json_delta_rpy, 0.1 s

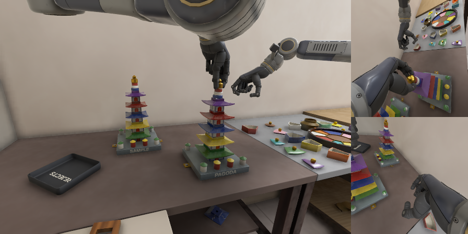R 466 -153 211, -20 28 -94, 81 58 0, 24, tips 16 20 106, 17 74 107, 6 44 74, -10 41 66, -22 39 59. L 358 36 282, 1 0 -100, -65 76 -1, 21, tips 15 -27 125, 24 -64 126, 6 -62 126, -10 -41 66, -21 -39 59. Camera -125 319 334, 92 -27 -29, -28 -96 1

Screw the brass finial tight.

{"left": {"position": {"x": 0.0, "y": -0.1, "z": 0.3}, "rotation": {"roll": 0.0, "pitch": 0.0, "yaw": -4.7}, "grip": 0.04, "thumb": {"thumb_x": 0.6, "thumb_y": -8.0, "thumb_z": -2.6}, "index": {"index_x": -0.6, "index_y": 4.1, "index_z": -1.1}, "middle": {"middle_x": 0.0, "middle_y": 3.4, "middle_z": -1.5}, "ring": {"ring_x": -0.2, "ring_y": 0.0, "ring_z": -2.0}, "little": {"little_x": 0.2, "little_y": -0.9, "little_z": -1.0}}}
